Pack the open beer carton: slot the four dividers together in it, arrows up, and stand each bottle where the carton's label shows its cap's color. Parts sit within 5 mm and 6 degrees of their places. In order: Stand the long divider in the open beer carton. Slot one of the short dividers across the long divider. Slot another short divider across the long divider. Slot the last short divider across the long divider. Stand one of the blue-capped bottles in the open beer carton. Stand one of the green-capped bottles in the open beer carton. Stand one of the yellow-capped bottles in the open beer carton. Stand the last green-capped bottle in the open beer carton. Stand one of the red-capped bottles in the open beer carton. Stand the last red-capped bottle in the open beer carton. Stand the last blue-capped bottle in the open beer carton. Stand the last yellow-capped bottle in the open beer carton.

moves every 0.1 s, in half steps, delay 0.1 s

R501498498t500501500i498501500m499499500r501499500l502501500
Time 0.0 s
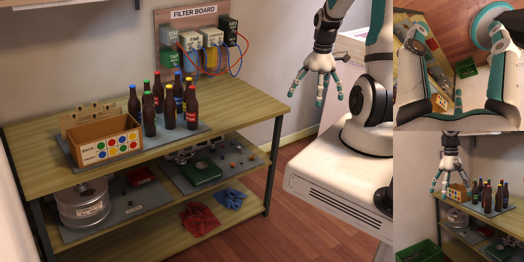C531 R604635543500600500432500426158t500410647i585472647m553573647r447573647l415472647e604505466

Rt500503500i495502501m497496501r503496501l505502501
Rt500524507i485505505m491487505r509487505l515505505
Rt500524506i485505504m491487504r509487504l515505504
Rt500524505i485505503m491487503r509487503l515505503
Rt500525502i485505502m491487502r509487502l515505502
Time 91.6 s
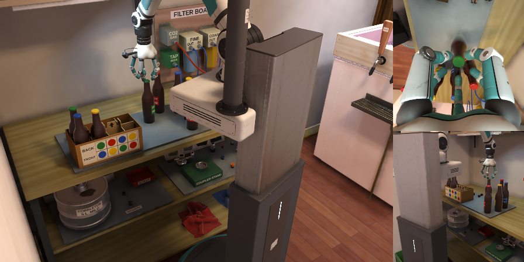C531 R444657630500600500522500598052t500466647i532489647m520528646r480527647l467489647e493525573

hold
R503504499t500503500i497501500m499498501r502497500l504501500
R503514499t500505500i496502500m498497501r503495500l506502500
R503526499t500505500i496502500m497497500
R503532499t500505500i495502500m497495500r503495500l506502500
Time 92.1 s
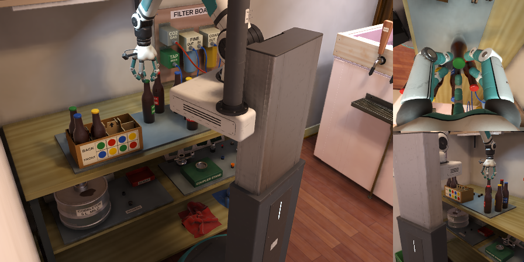C531 R444660630500600500522500598044t500471647i529491647m519525647r483524647l472491647e492526575

R503528499t500505500i495501500m497495500r504495500l506502500
R502518501t500505500i495501500m497496500l506502500
R503508499t500505500i495501500m496496500r504495500l506502500
Rt500505500i495502500m496496499r504495499l506502499
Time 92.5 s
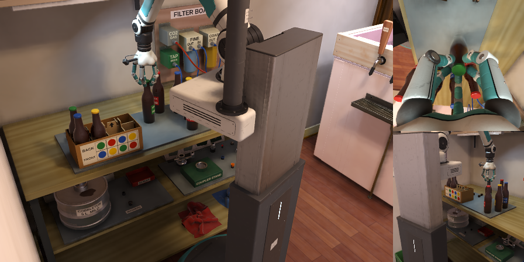C531 R444665630500600500522500598030t500477647i523492647m514520647r487518647l479493647e491529576

Rt500505500i495502500m497495500r504495500l506502499
Rt500505500i495502500m497495500r503495500l506502500
Rt500505500i495502500m497496500r500500499l505502500
Rt500503498i495502497m497496497r504495496l505502497
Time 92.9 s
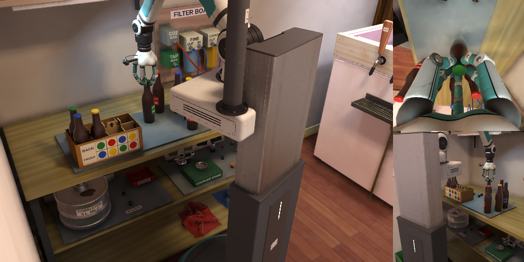C531 R444665630500600500522500598024t500481647i520494648m512517648r488516648l483494648e491529576

Rt500508495i487504493m492489493r509488492l513504492
Rt500513492i481506488m488483487r514481487l520506486
R501490498t500510495i486504492m491487492r510486492l515505491
R500480496t500509495
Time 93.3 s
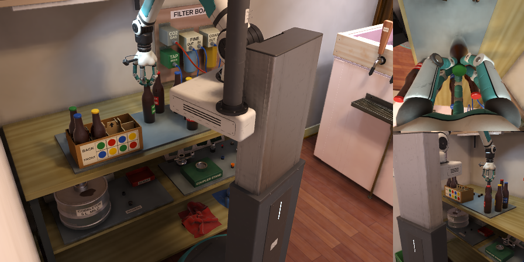C531 R444665630500600500522500598021t500482646i519494647m512516646r489515646l484494646e491529576

R497466485t500510495i485505491m491488492r510487491
R495454469t500512493i483506490m489486490r511485489l517506489
R490434450t500513493i481506489m488484489r512483488l519507488
R484422437t500514492i480506488m488483488r513482487l520507487
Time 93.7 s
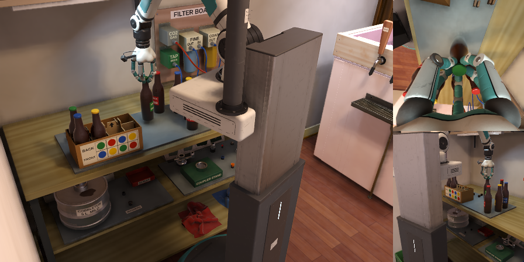C531 R443656624500600500522500598021t500482646i519494646m512516646r490514647l484495646e493522570

R482416429
R481418426r513483487
R477418424
R476422423
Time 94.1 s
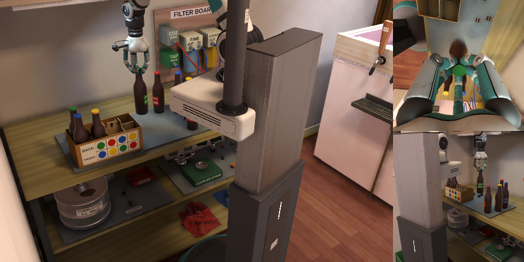C531 R438639608500600500522500598021t500482646i518494646m512516646r490514646l484495646e498512556

R471430420
R466440415
R462458408
R457476403
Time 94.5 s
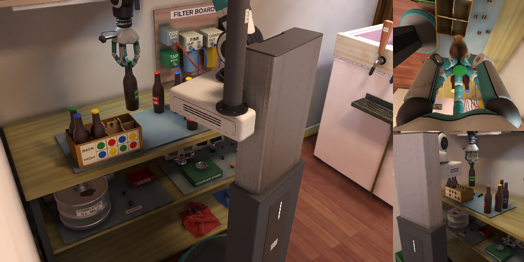C531 R430627590500600500522500598021t500482646i518494646m512516646r490514646l484495646e501507546

R458494401
R458506406
R466512420
R474510438
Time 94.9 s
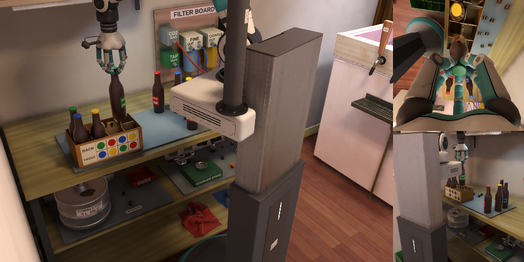C531 R420629570501600500522500598021t500482646i518494646m512516646r490514646l484495646e498507540

R487506462
R496502484
hold
R503496499
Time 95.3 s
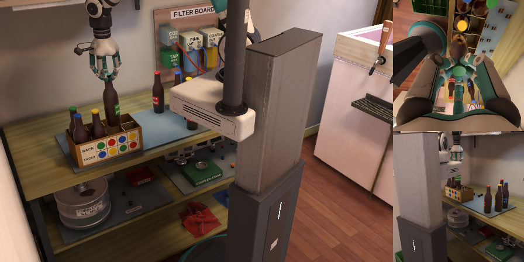C531 R418631565500600500522500598021t500482646i518494646m512516646r490514646l484495646e496508538

hold
Ri480507487m487484488r512483488
hold
hold
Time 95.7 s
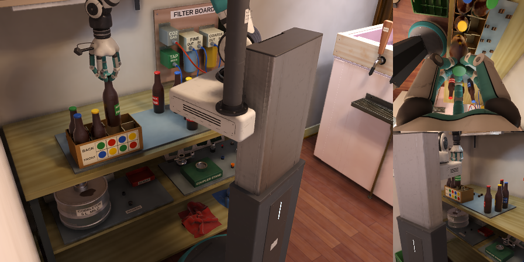C531 R418631565500600500522500598021t500482646i518494646m511516646r489514647l484495646e496508538

R503494502
hold
hold
R504494500
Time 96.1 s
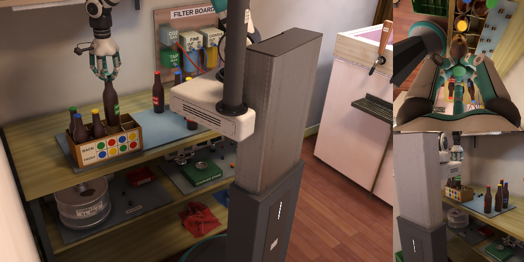C531 R418631565500600500522500598021t500482646i518494646m511516646r489514647l484495646e496508538

hold
hold
R504504500
R507516500
R507526500
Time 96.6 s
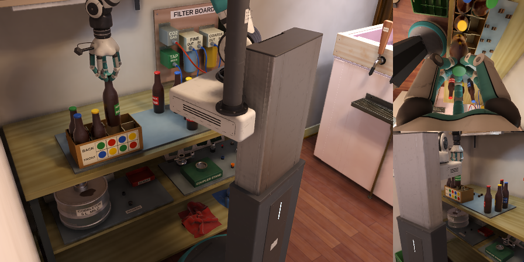C531 R418632565500600500522500598021t500482646i518494646m511516646r489514647l484495646e495508539

R504530500
R504534500
R503538499
R503548499i481506488l520508487
